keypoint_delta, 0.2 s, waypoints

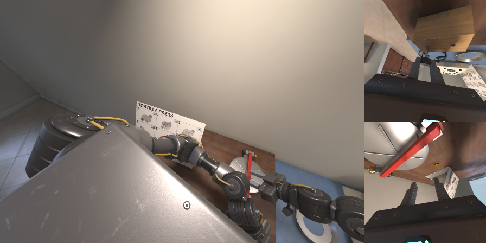R 310 596 149, -45 71 55, -77 0 -63, 43. L 294 630 -89, 48 71 -52, 74 -1 68, 25. Base. Camera 749, 0 78 62, 100 0 0

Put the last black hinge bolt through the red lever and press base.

R454529527500501501500501501 L497463500483499483520498515 B500500500
